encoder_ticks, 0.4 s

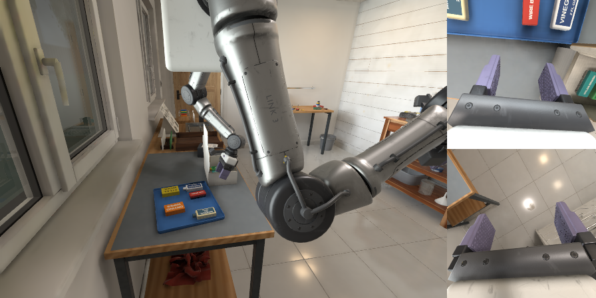R joints 11 15 -6 112 49 -96 124, 469 -176 412, 23 57 -79, 97 -23 11, 94. L joints -32 41 -28 103 37 -73 40, 47 315 128, -41 -9 -91, -22 97 0, 61. Torso joints 699. Base. Camera 16 -618 605, 4 94 -35, 100 -4 2
2174,2221,1983,3326,2608,955,3463,94,1685,2518,1734,3215,2469,1216,2508,61,699,0,0,2048

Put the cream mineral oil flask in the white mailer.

2173,2221,1983,3326,2608,955,3463,94,1673,2405,1667,3216,2342,1204,2594,61,699,0,0,2048
